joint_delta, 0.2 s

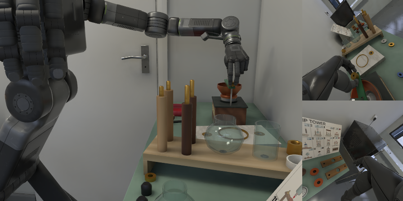R joints 116 102 -96 132 -120 104 -100, 288 -501 348, 0 0 -100, 50 -87 0, 96, tips 15 -12 123, 21 106 124, 4 106 125, -13 107 122, -28 104 102. L joints 73 32 -71 47 111 -76 -80, 587 219 186, 4 -4 -100, -7 100 -4, 20, tips 16 -29 124, 24 -63 125, 5 -65 125, -10 -42 56, -22 -42 51. Torso joints 373. Base. Camera 439 -759 377, -15 95 -26, 99 15 -3

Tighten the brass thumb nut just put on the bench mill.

L500500499501498500502505t499503500i500495500m500496500r500501501l500500500 B500500500
